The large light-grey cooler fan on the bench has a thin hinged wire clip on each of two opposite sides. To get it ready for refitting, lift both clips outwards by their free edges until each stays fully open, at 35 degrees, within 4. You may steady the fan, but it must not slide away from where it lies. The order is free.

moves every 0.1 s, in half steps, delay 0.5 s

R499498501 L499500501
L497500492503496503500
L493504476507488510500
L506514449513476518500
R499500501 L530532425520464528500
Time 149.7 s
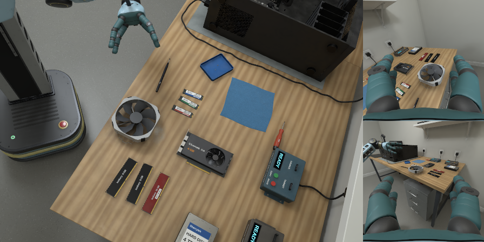C565 R371698306596510525525499403112t519434631i519566631m481566631r481434631e283712357 L490691399514515402403523489111t519566631i519434631m481434631r481566631e417718470

L543546395524456533500e561504487
L540552370525452534500e585518455
L511546353525452534500e588530415
L476538346525450534500
L439528360525450534500
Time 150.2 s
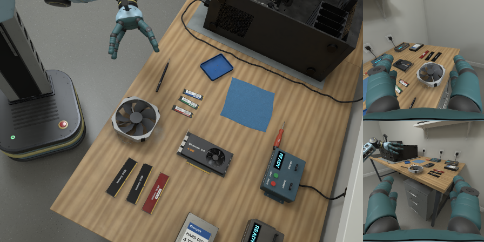C565 R371698306596510525525499403112t519434631i519566631m481566631r481434631e283712357 L491692393522522405403517482111t519566631i519434631m481434631r481566631e416718470

L411520388525450534500
L408524405524450535500
L424538404524452535500
L446550395524456533500
L462556391523462528500e495478361
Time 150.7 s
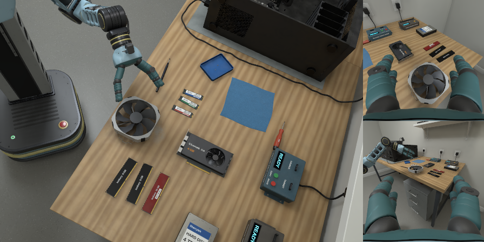C565 R371698306596511525525499403112t519434631i519566631m481566631r481434631e283712357 L495704363543548423413498451111t519566631i519434631m481434631r481566631e432722458

L473550405517472523500
L482540428511480517500
L490526456506488511500
hold
L499504496
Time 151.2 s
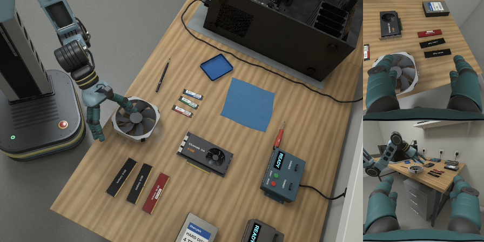C565 R371698306596511525525499403112t519434631i519566631m481566631r481434631e282712357 L479713340551572452439491422111t519566631i519434631m481434631r481566631e436725425

hold
hold
hold
hold
hold
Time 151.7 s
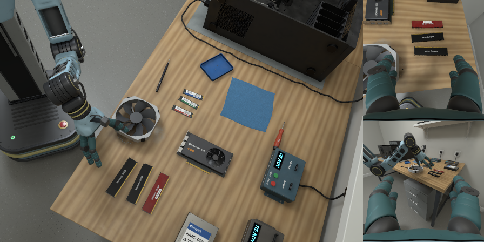C565 R371698306596510525525499403112t519434631i519566631m481566631r481434631e282712357 L476720328549580464450492414111t519566631i519434631m481434631r481566631e434720408

L501498504
hold
hold
L501500501
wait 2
L506524492501506513500
L513552482504512524500
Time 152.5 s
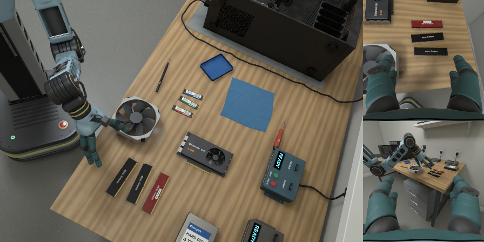C565 R371698306596510525525499403112t519434631i519566631m481566631r481434631e282712357 L476720328548580464450491414111t519566631i519434631m481434631r481566631e434721408

L520574480506516534500
L523580492508516534500
L518570501507512530500
L514554509506508520500
L508536508e510500507
L504520507501502504500
L501506504493500504500
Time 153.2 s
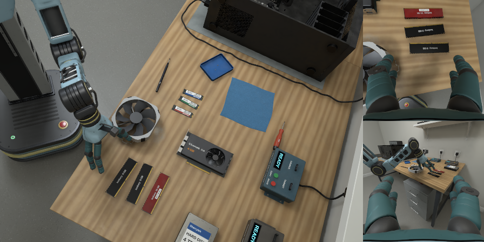C565 R371698306596510525525499403112t519434631i519566631m481566631r481434631e282712357 L478730325534587464446486417111t519566631i519434631m481434631r481566631e434720407

L501496504486498508500
L503490503476496513500
L503486503467494516500
L503484503463494517500i500498499
L503484503462494518500i500499500m500504502
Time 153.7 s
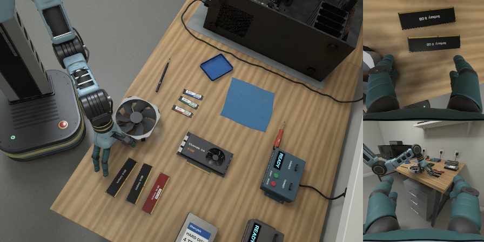C565 R371698306596510525525499403112t519434631i519566631m481566631r481434631e282712357 L480739326522591465444483419111t519566631i519435631m481434631r481566631e436719407

L503486503462496518500m500506503
L503488503462498518500m500508503
L503490506465498518500m500510504
L504492504466500517500m500512505
L503496506469500514500m500516506
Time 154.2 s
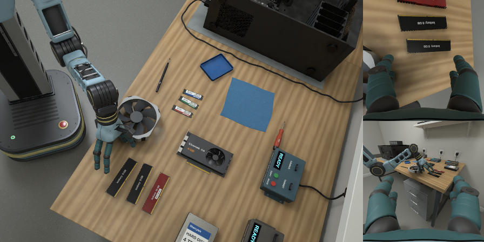C565 R371698306596510525525499403112t519434631i519566631m481566631r481434631e282712357 L480736326515585449448463423111t519566631i519434631m481429629r481566631e434721410

L503500506473500513500m500520508
L500504503479500510500m500523508
Lm500514504
hold
Lm500508502
